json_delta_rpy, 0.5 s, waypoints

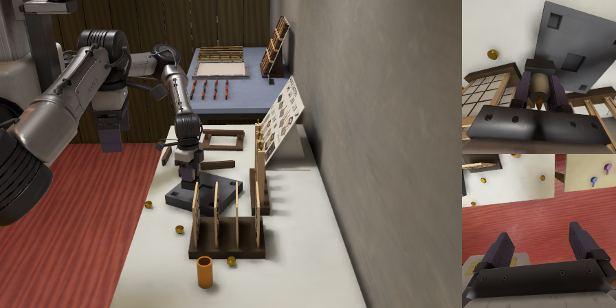R 320 -227 491, 0 0 -100, 9 -100 0, 94. L 403 224 143, 0 -1 -100, 42 91 0, 29. Base. Camera 576 -1031 854, -3 89 -45, 100 2 -2

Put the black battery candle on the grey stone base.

{"right": {"position": {"x": -0.2, "y": 0.0, "z": 0.0}}, "left": {"position": {"x": 36.1, "y": 78.3, "z": -29.9}, "rotation": {"roll": 0.3, "pitch": 0.2, "yaw": -7.5}, "grip": 0.21}}
